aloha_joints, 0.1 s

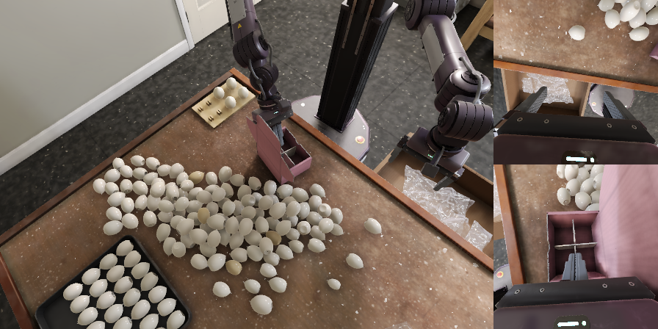R joints 46 11 -87 60 -30 -17 41, 493 87 828, 23 46 -86, 96 -27 11, 1. L joints 1 -1 37 97 -12 -97 -25, 387 435 916, 0 0 -100, 0 -100 0, 110. Torso joints 902. Base. Camera 879 381 1590, -31 -37 -88, -67 74 -7
[0.012, -0.024, 0.649, 1.697, -0.208, -1.693, -0.442, 1.00, 0.801, 0.192, -1.524, 1.054, -0.532, -0.296, 0.712, 0.01, 0.902, 0.000, 0.000, 0.000]

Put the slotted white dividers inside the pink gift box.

[0.012, -0.024, 0.650, 1.696, -0.208, -1.694, -0.443, 0.64, 0.803, 0.190, -1.523, 1.051, -0.535, -0.295, 0.713, 0.37, 0.902, 0.000, 0.000, 0.000]
